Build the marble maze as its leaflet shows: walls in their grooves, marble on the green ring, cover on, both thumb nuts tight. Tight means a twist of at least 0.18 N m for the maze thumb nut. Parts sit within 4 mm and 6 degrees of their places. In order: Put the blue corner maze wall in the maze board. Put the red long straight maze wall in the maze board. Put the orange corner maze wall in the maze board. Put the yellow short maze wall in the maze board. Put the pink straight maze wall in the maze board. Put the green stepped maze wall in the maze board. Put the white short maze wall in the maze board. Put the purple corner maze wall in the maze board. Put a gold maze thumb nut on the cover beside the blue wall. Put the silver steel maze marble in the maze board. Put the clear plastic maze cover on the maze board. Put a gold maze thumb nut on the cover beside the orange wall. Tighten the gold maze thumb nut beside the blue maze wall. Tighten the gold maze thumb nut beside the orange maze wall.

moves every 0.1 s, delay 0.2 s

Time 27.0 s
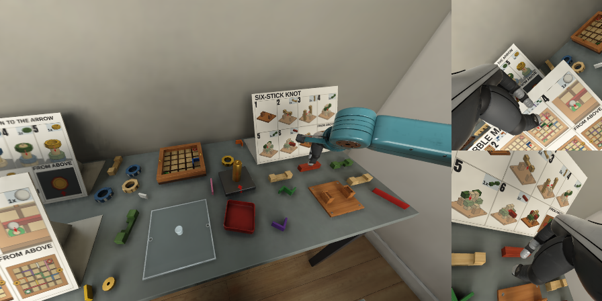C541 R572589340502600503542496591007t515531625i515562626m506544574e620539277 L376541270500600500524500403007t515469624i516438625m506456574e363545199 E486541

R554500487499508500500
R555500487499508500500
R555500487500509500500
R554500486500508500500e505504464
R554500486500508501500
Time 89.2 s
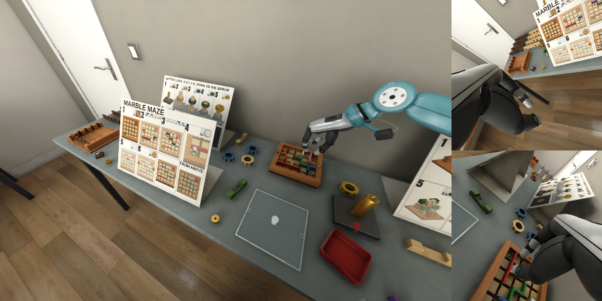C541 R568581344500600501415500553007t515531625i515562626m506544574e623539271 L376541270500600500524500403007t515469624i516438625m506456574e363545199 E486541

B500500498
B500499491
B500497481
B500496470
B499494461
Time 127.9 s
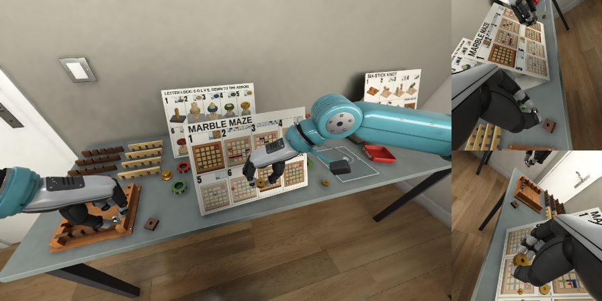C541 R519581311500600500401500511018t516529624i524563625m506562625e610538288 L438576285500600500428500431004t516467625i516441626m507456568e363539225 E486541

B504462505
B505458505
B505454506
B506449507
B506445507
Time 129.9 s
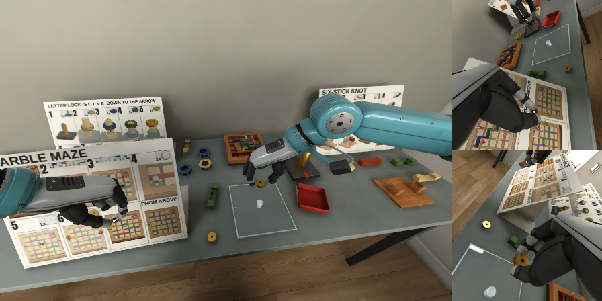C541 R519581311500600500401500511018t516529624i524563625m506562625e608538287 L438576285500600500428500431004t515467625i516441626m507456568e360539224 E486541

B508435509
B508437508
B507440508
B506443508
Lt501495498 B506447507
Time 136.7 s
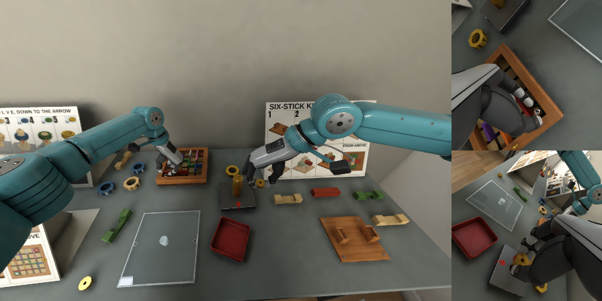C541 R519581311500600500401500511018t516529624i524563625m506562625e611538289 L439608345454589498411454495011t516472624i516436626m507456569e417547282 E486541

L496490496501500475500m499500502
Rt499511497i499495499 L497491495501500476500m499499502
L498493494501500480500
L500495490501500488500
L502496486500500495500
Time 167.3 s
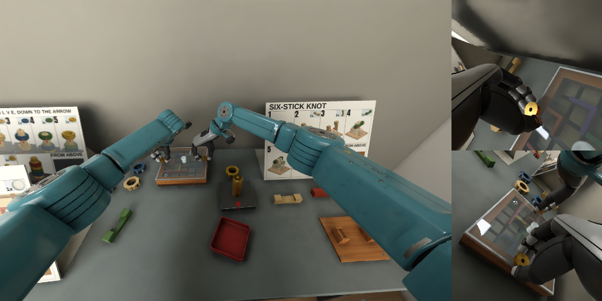C541 R474607363500600500400500502020t515529625i524564626m507564626e545554312 L431608360500600500594500465020t515471625i524435625m506436626e428557283 E486541

R500499501500514500500t501517495i499494499m500492497 L500500500500514500500t501484495i499506498m500508496
R500500501500529499500i499493498e527493504 L500500500500529500500t501483495i499507498m499509496e460506490
R499500500500538500500t501518494i499492497m500490496 L500499500500538500500t501483494i499508498
R500500500500540501500e519496501 L500499500500540500500t501482494m499509496
R500500500500540501500i499493498 L500499500500540499500
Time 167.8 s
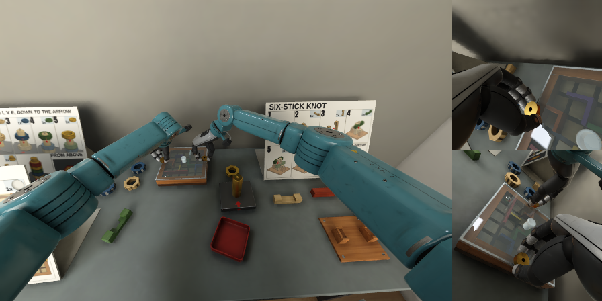C541 R474608363501600500403501523017t515531624i523563625m506564625e551554313 L431608360500600500584500446017t516469624i523436625m506438625e420558281 E486541

R500500500500542501500e499502500 L500499500500542499500i499509497
R500499500500546500500 L500500500500546499500m500509496
R500499500500549500500 L500500500500549499500t501485495i499508498m501508497
R500499501500548500500 L500499500500548500500t500486496i499507498e484493492
R500499501500546500500 L501499500500545500500t501484495i499508498
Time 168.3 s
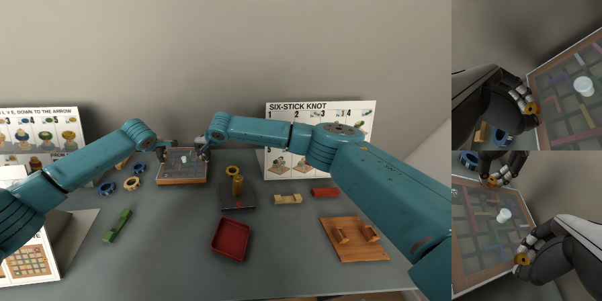C541 R474608362501600500445501584017t515531624i524563625m507564625e554553313 L431608360500600500523500403017t516469624i524436625m505438625e401560272 E486541

R500499501500544500500 L501499500500543500500t501483494i499509497m499510496
R500499500501543500500e457498491 L500499500500542500500
R500499500501542500500 L500499500500542500500t501484495i499508498m499509497
R501499499500530499500t502517495m499490497 L501499500501530499500m500508497
R501499499500513499500 L501499500501514499500
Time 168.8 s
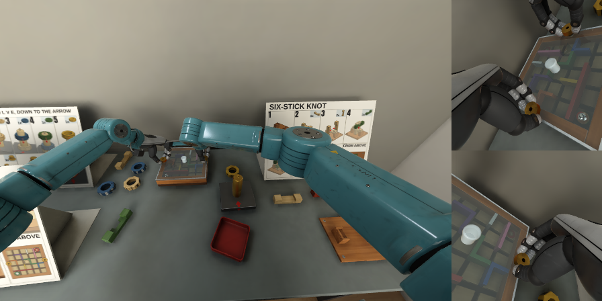C541 R473608363500600500524500597017t515531624i524562625m507564625e536553311 L431608360500600499445499416017t516469624i524436625m506438625e400558272 E486541

Lt500485495i499507498m500507497
R500499500500500500500t502516495i499494498m500491496 Lt499490497i499505498m500505498
Rt502515495
Rt502514496 Lt499490497i499504499m500504498
Ri499495499m499492497 Lt499489497m500505498
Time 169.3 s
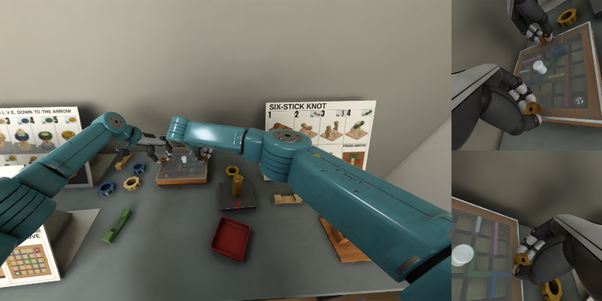C541 R474608363500600500549500587017t515531624i524562625m506564626e527553308 L431608361501600500425501434017t516469624i524436625m506438625e407557276 E486541

hold
L500499499
Rt501513496m500492497
hold
hold
Rt501508498i499497499m500495498 Lt500493498i499504499m500504498
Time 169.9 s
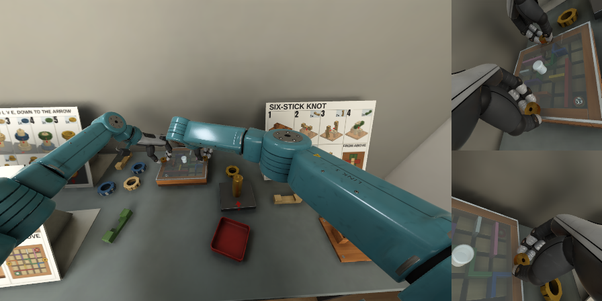C541 R473608363500600500549500587017t515531624i524563625m506564625e527553308 L431608360500600500425500434018t515469624i524436625m506438626e407557276 E486541

Rt500502500i500499500m500499500 Lt500498500i500501500m500501500
R500499500500499500500t500499500i500501500m500501500 L501499499500499500500t500501500i500499500m500499500
R500499500500496500500t500499500i500502500m500501500 L500499499500496501500t500501500i500498500m500499500
R500499500500483500500t500499500i500502500m500502500 L499500500499483501500t500502500i500498500m500498500
R500500500500468500500t500498500i500503500m500503500 L500500500499468500500t500502500i500497500m500498500
R501501500500460500500t500494500i500506500m500506500e544499512 L501500499500460500500t500505500i500495500m500493499
R501501499499457500500t500494500m500504500 L501500499501457500500t500505500i500496500
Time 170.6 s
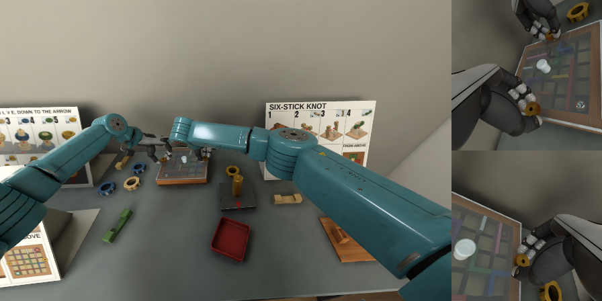C541 R473607363500600500534500594022t515528625i524565625m506566626e530553309 L430608361499600499437499422023t515472624i524433625m506435626e404557275 E486541

R500500500499456500500 L500500500501456499500i500498500
R500500500499453501500t501499500 L500499501501453499500
R500500499499449501500e531496502 L500500501500449500500m501500500
R501500500500450501500 L501499501500450500500
R500499501500455501500 L500499501500454500500
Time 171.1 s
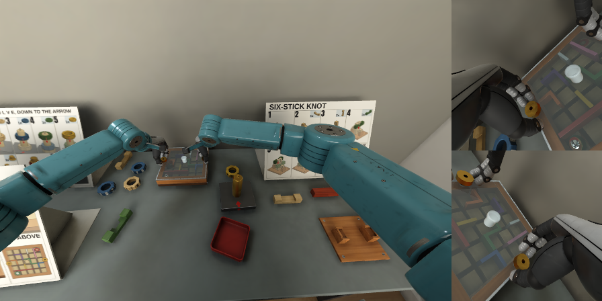C541 R473608363501600500455501589033t515522625i524570625m506571626e550553313 L431608360500600500513500401033t515477624i524429625m506429625e398558271 E486541

R500500500499458501500 L500500500500458500500
R499500501499459501500 L500500500500459500500
R500500501500460500500 L500500500500459500500
R500501500500462500500 L500501500499462501500
R499500499500475501500 L501501499499475501500
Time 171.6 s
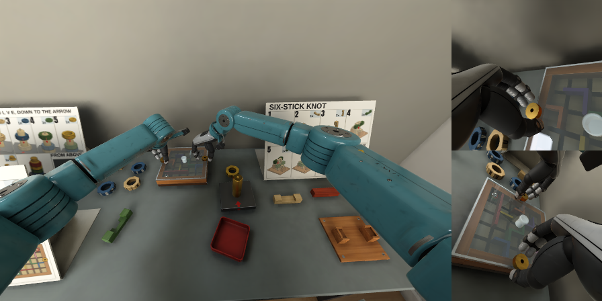C541 R474607363500600500405501530033t515523625i524570625m506571626e553554313 L431607361501600501580500440033t515477624i524429625m507429625e414558279 E486541

hold
hold
hold
hold
hold
hold
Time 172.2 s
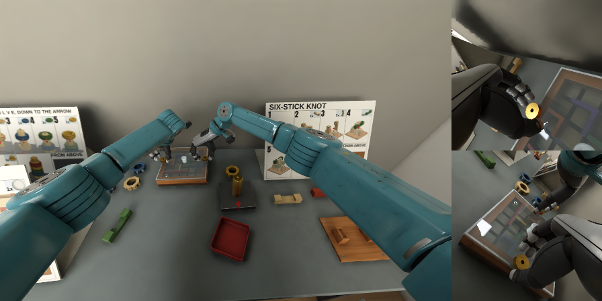C541 R473608363500600500400500501033t515523625i524570625m506571626e544555312 L431607361500600500594501466033t515477624i524429625m507429625e429556283 E486541

R501500500 L500501500
R501501500
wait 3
Rt500506500i500495500m500494499 Lt500495500i500505500m500505500
Lm500510500
Rt500506500i500495500m500494500 L500500500500501500500i500505500m500505500
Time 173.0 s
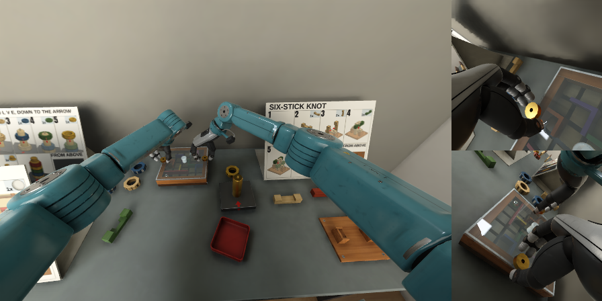C541 R474608363500600500400500501032t515523625i524570625m506570626e544555312 L431608361500600500594500466033t515477624i524429625m507429625e429556283 E486541

R500500500500501500500t500503500i500495500m500495500 Lt500496500i500505500m500505500
Rt500503499i500499500m500500499 Lt500496500i500505500m499500500
Rt500509497i499498499m500498498 L500500500500501500500t500497499i500501499m499502499
R500500500500501500500t501511496i499497498m500497498 Lt501490497i499504498m499505498
R499499500500504500500t501511497 L500501500500503500500t501484494i499507497m500509496
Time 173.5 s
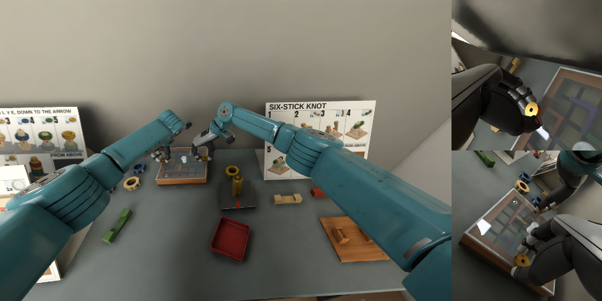C541 R474608363500600500400500502021t515528625i524564625m506564625e544555312 L431608361500600500594500465021t515472625i524437626m506436626e428556283 E486541

R499499501501517499500t501511497i500496499m500496499e519496503 L500500500500516500500t501483495i499508498e474503495
R499499501501531499500t501513497i499495499m500496499 L499500500500531500500t501483495i499508498m500510497
R499499500500538501500t502515496i499494499m500495499 L499500499500539499500
R499499499500540502500t502517495i499493498m500495498 L500500500500541499500
R499499500500541501500t502518495m500494498 L500500500500541500500
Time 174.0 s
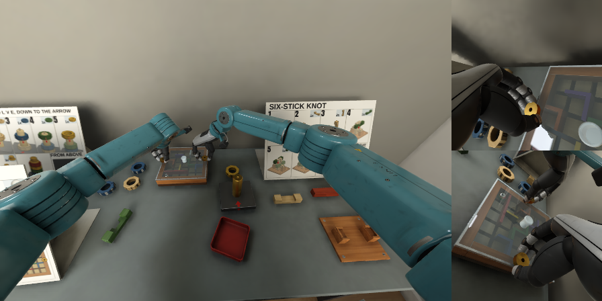C541 R474608363502600501405501532018t515530624i523563625m506562624e551554313 L431608360499600500579501438017t516470624i524438625m506437625e419557281 E486541

R499500500500542500500t502519494i499491497m499492497 L500500500500542500500e468498484
R499499500500546500500 L500500500499545499500
R499499500500548501500t503519494i499492498 L500500499499547499500t499484495m500509496
R499499501500546501500 L500500499500545499500e485495492
R499499500500544500500 L500500500500543499500
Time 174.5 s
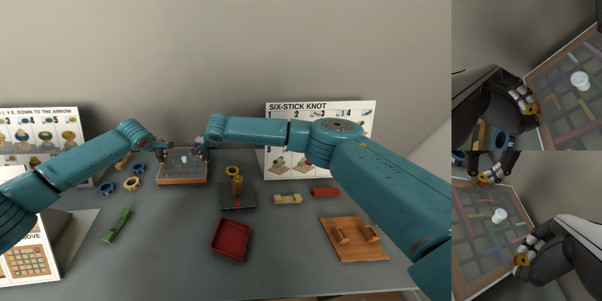C541 R474608363500600500455500589017t514530624i524563625m506562624e553550314 L431608360500600499512499401017t516469624i524438625m506437625e400558272 E486541

R500499500500543499500 L500500500500542499500
R500499500500543499500 L500500500500542500500
R500499500500542499500t504517495m500493497 L499500500500541500500
R500499499500530499500 L500500500500530500500
R500499499500514499500 L501500499501514500500
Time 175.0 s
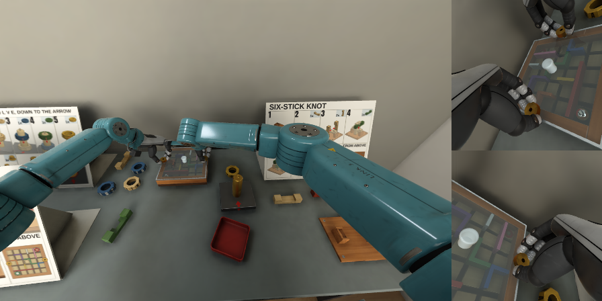C541 R474608363500600500531500595017t514530624i524563625m505562625e536552311 L431608361500600500439500421017t516469624i524438625m507437625e400557272 E486541

R500499499499504500500
Rt504516495
hold
Rt502510497i499495498m500496498 Lt500490497i499504499m499506498
Rt500503500i500499500m500499500 Lt500498500i500501500m500502500
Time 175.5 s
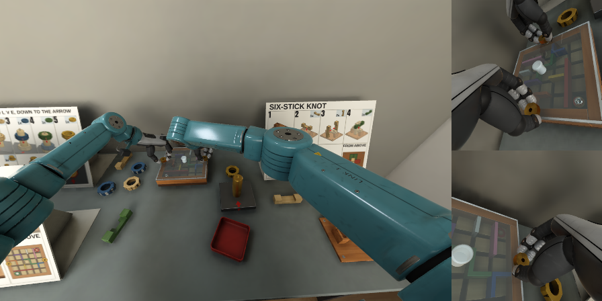C541 R474608363500600500549500587017t515530624i524563625m506562625e527552308 L431608360500600500425500434017t515470624i524438625m507437625e406556276 E486541

R500500500t499499500i500501500m500501500 Lt500501500i500499500m500499500
R500500500500499500500t500499500i500501500m500501500 Lt500501500i500498500m501498500
R500500500500494500500t500498500i500502500m500502500 L499500500499494500500t500501500i500498500m500498500
R500500500500479500500t500498500i500502500m500502500 L499500500499479500500t500502500i500497500m500498500
R500500500500466500500t500494500i500505500m500506500e538497513 L500500500500465500500t500505500i500495500m500494500
R501500499500460500500t500495500m500507500 L501501499501459500500i500495500
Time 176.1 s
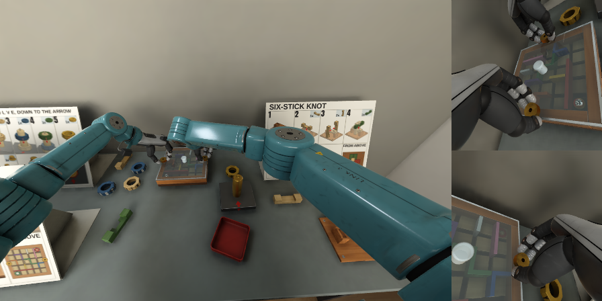C541 R473608363500600500543500590022t515528624i524566625m506565625e528552308 L431608361500600499430500429022t515472624i524436625m507434626e406557276 E486541

R501500500500458500500m501504500 L501500500501458500500i500496500
R501500500499457500500 L500499500500458499500
R501500500499454500500i499501500e533498503 L500499500500454499500
R500500500499450501500t501500500e528495502 L500500501500449500500
R500500501500452501500 L500499501501450500500
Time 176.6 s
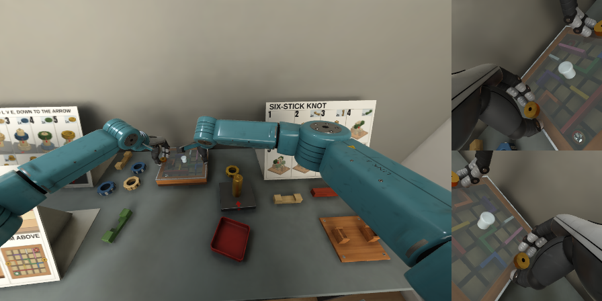C541 R474607362501600500470500595032t514523624i524570625m506571625e548551313 L431608360500600499496499400033t515477624i524430625m507429626e397557271 E486541

R501500501500457501500 L500500501500456500500
R500500501499460500500 L500500500500459500500
R500500501499460500500 L500500500500460500500
R500500501500460501500 L501500500499460500500
R500500500500462501500 L501500500499462500500
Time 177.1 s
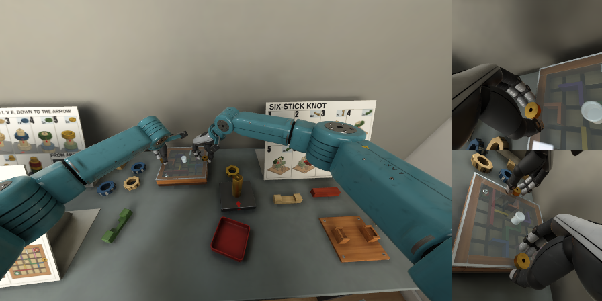C541 R474608363501600500413501550033t515523624i523571625m507571625e555552313 L431608360501600500565500424033t515477624i524430625m507429626e410557277 E486541

R500500499500475501500 L501500499499475501500
R499500499
R500500500501498499500
hold
hold
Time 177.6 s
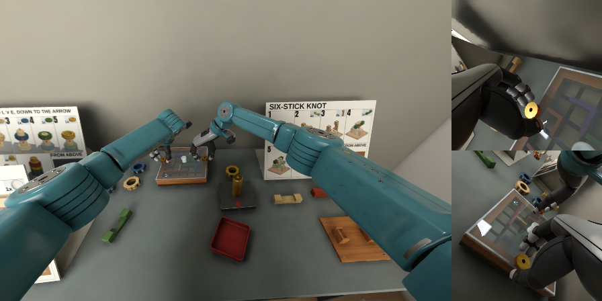C541 R474608363500600500400500501033t515523624i523571625m507571625e544555312 L431607360500600500594500466033t515477624i524430625m507429626e429555283 E486541

R500500501500501500500t500505500i500495500m500495500 Lt500495500i500505500m499506499
Li500509500
Rt500505500i500495500m500495500 L500500500500501500500t500495500i500504500m500506500
Rt500504500i500495500m500495500 Lt500496500i500505500m500504500
R500500500500501500500t499500500i500497500m500498500 L500501500500501500500t500496500i499500500m500504500
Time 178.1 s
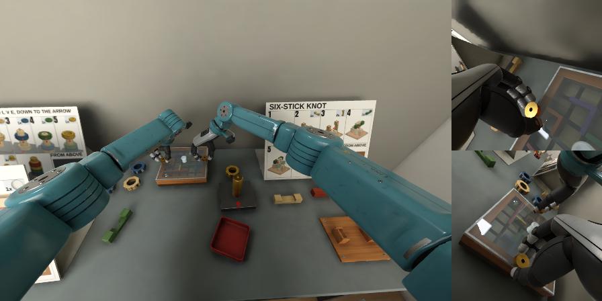C541 R474608363500600500400500502025t515527624i523567625m507566625e544554312 L431608360500600500594500466023t515473624i524435625m506434625e429555283 E486541

Rt500504498i500499499m500499499 Lt500497499i499502499m500501499
R500500500500501500500t501510497i500497499m500497498 Lt501490497i499505498m500503498
R500500500500504500500t501508498i500498499m500498499 L499500500500503500500t502483495i499509498m500507497
R500500501500517500500m500497499e519496503 L499500500500517500500t502483494i499509497e472502494
R499500501500531500500t501509498i499497499m499496499 L499500500500532500500t502483494i499510497m499508497
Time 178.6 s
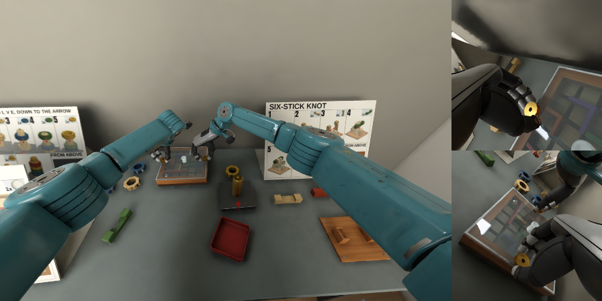C541 R474608363500600500400500503019t515529624i524563625m507564624e544554312 L431608360500600500593500464019t515470624i524436625m506436624e428555283 E486541

R500500500500538500500t501511497i499496499m499495498 L500500500500539500500t502482494
R500500500500539501500t501513497i499495499m499494498e518494501 L500500500500539499500
R499500500500539501500t501515496i499494499e507501500 L500499500500539499500
R499500500500541500500t501517495i499493498m500493497 L500500500500541499500
R499500500500546500500 L500500500500546500500
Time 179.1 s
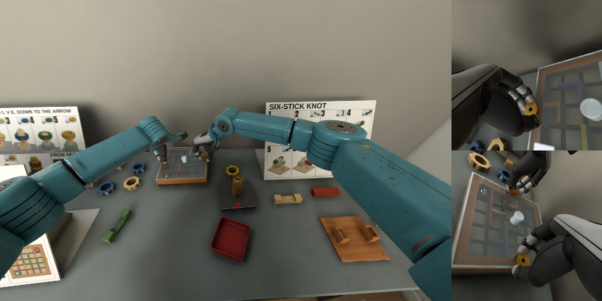C541 R474608363500600500418500557018t516530624i523562625m506563624e555551314 L431608360500600500558500418017t515470624i524437625m506438624e410557277 E486541

R500499501500550500500t502518495i499492498m500491497 L500500500500549500500e477494487
R500499501500548500500 L500500500500547499500
R500499501501544500500 L500499500500543499500
R500500500501543500500 L500500500500542500500
R500500500500543500500t502516495i499494498m500492497 L500500500500542500500
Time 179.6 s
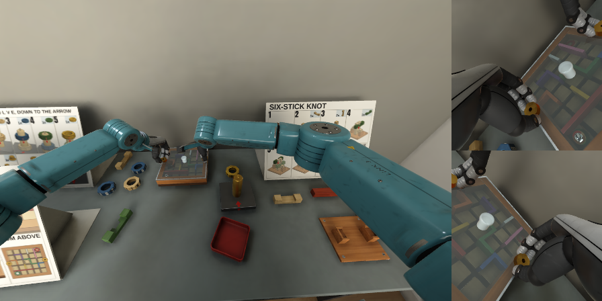C541 R473608363500600500486500599017t515531624i524561625m506563625e548552313 L431608360500600500479500402017t515469624i524437625m506438624e397556271 E486541

R500500500499542499500t502514496m500493498 L500499500500541500500
R501500499499530499500t502513496i499495498 L501499500500530500500
R501500499500514499500 L501499499501514500500
Rt503512496 L501499499
Rm499493497
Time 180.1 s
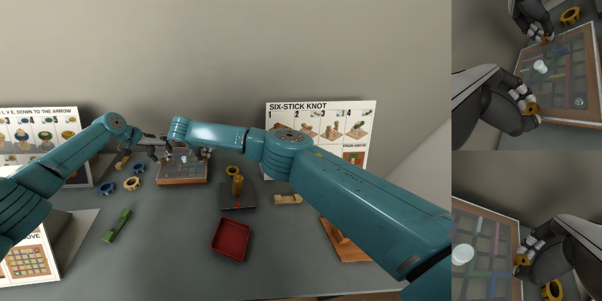C541 R474608363500600500549500587017t515530624i524562625m507564625e528553308 L431608360501600500425500433017t515469624i524437625m506438624e406556276 E486541

Rt502513496
Rt501509498i499496499m500495498 Lt501489497i499507498m500504499
Rt500502500i500499500m500499500 Lt500497500i500502500m500501500
R500500500500499500500t500499500i500501500m501501500 Lt500501500i500499500m500499500
Rt500499500i500501500m500502500 Lt500501500i500498500m500499500
R500500500500494500500t500498500i500502500m500502500 L500500500499494500500t500501500i500498500m500498500
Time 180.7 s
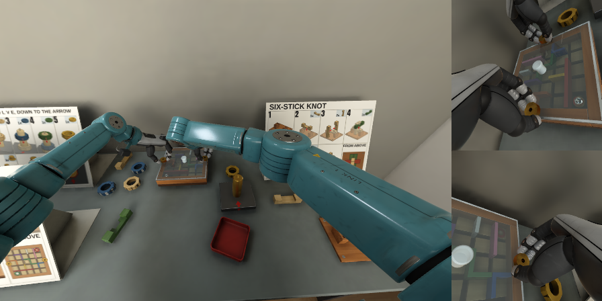C541 R474608363500600500550500587019t516529624i524563625m506564625e526553308 L431608360500600500425501434019t515471624i524437625m506437625e406556276 E486541

R500500500500479500500t500498500i500503500m500503500e525497510 L499501500499479501500t500502500i500497500m500497500
R500500500500465500500t500494500i500506500m500506500 L500501500500465501500t501504500i500495500m500495500
R501500499499459500500m500505500 L501501499501459500500t501505500m500495500
R501500499499457501500i500504500 L501499499501457499500i500497500m501496500e489505491
R500500500499456501500t500499500 L501499500500456499500
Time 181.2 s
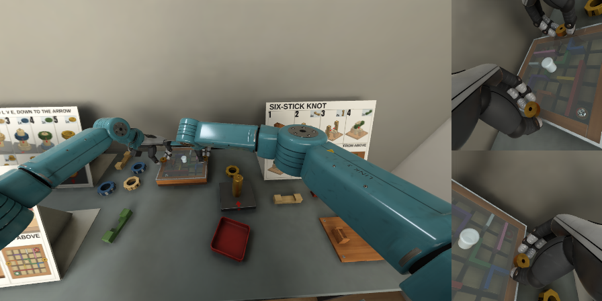C541 R473608363501600500516499599029t515525624i524568625m507569625e535552311 L431608360499600500452499412027t515474624i524432625m506433625e400557272 E486541

R500500500499453501500 L500500501500452499500
R500500500499449501500e528495502 L500500501500449500500
R500500501500451501500 L500500501501451500500
R500499501500457501500 L500499501501456501500
R500499501500460501500 L499500500500459501500
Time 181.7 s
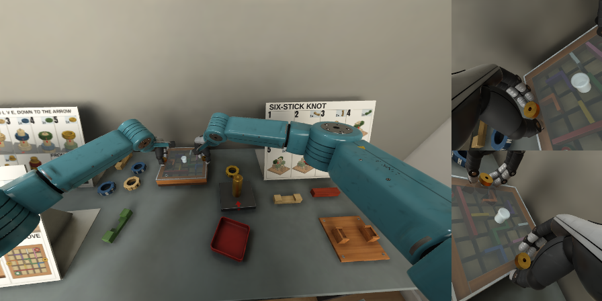C541 R474608363501600499436501577033t515523624i524570625m507571625e554552313 L431608360501600500534500406032t515477624i524430625m507430625e401559273 E486541

R500499501500460500500 L500500500499460500500
R500500501500460500500 L500500500499460500500
R499500500500463501500 L500500500499463500500
R499500499500477501500 L500500499499477501500
R500500499501491500500
